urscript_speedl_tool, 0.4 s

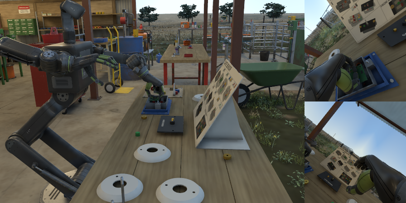R -182 215 1088, 69 71 11, 71 -70 10, 70, tips 15 5 125, 21 89 126, 4 89 125, -12 90 122, -27 91 108. L 7 411 1403, 1 100 -2, -100 1 4, 0, tips 18 -37 106, 20 -52 107, 6 -45 63, -10 -42 56, -22 -41 51. Base. Camera 460, -1 29 96, 100 3 0

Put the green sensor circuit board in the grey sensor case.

speedl(in_tool([0.000, 0.000, 0.000, 0.00, 0.00, 0.00]), a=5) # right
rq_move(71) # right
set_thumb([0.000, 0.000, 0.000]) # right
set_index([0.000, 0.000, 0.000]) # right
set_middle([0.000, 0.000, 0.000]) # right
set_ring([0.000, 0.000, 0.000]) # right
set_little([0.000, 0.000, 0.000]) # right
speedl(in_tool([0.001, -0.016, 0.007, 0.00, 0.00, 0.00]), a=5) # left
rq_move(255) # left
set_thumb([0.000, 0.000, 0.000]) # left
set_index([0.000, 0.000, 0.000]) # left
set_middle([0.000, 0.000, 0.000]) # left
set_ring([0.000, 0.000, 0.000]) # left
set_little([0.000, 0.000, 0.000]) # left
set_base([0.000, 0.000, 0.000])
